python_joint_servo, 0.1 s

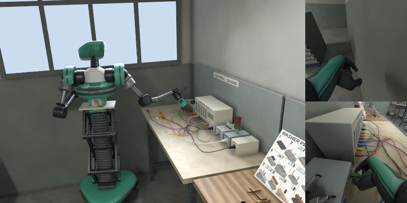R joints -6 32 57 74 -20 -89 133, 90 -806 57, 10 -57 -81, -99 -3 -10, 3, tips 13 38 122, 15 66 126, 6 45 63, -10 43 56, -22 42 51. L joints -36 13 0 144 -37 -91 122, 282 364 100, 57 15 -81, 27 -96 2, 13, tips 15 -27 125, 15 -66 125, 6 -43 74, -10 -40 66, -22 -39 60. Torso joints 362. Base. Camera -2095 -367 850, 95 -4 -30, -6 -100 -5
right.servo_j([-0.108, 0.564, 0.990, 1.297, -0.351, -1.556, 2.323])
right.gripper.move(0.003)
right.move_thumb(0.013, 0.038, 0.122)
right.move_index(0.015, 0.066, 0.126)
right.move_middle(0.006, 0.045, 0.063)
right.move_ring(-0.010, 0.043, 0.056)
right.move_little(-0.022, 0.042, 0.051)
left.servo_j([-0.633, 0.224, 0.003, 2.509, -0.647, -1.582, 2.130])
left.gripper.move(0.013)
left.move_thumb(0.015, -0.027, 0.125)
left.move_index(0.015, -0.066, 0.125)
left.move_middle(0.006, -0.043, 0.074)
left.move_ring(-0.010, -0.040, 0.066)
left.move_little(-0.022, -0.039, 0.060)
torso.move(0.362)
base.move(0.000, 0.000, 0.000)

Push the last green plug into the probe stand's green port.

right.servo_j([-0.124, 0.545, 1.002, 1.344, -0.351, -1.577, 2.311])
right.gripper.move(0.013)
right.move_thumb(0.014, 0.028, 0.123)
right.move_index(0.015, 0.068, 0.125)
right.move_middle(0.006, 0.046, 0.067)
right.move_ring(-0.010, 0.040, 0.059)
right.move_little(-0.022, 0.042, 0.054)
left.servo_j([-0.633, 0.224, 0.004, 2.510, -0.647, -1.583, 2.129])
left.move_thumb(0.015, -0.027, 0.124)
left.move_ring(-0.010, -0.040, 0.065)
left.move_little(-0.021, -0.039, 0.059)
